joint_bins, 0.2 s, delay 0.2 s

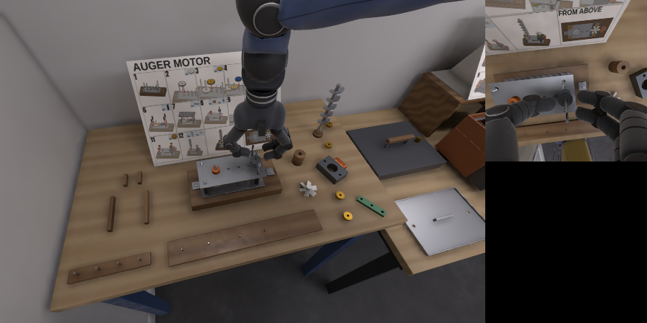R joints 107 27 -119 90 -71 13 -97, 845 -171 127, 0 -4 -100, -36 -93 3, 31, tips 0 -27 159, 15 26 161, -15 27 160. Torso joints 749. Base. Camera 530 34 588, 53 -28 -80, -42 -91 4

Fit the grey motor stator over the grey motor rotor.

136 142 127 136 124 130 152 133 128 114 138 128 139 135 128 139 135 128 128 128 128
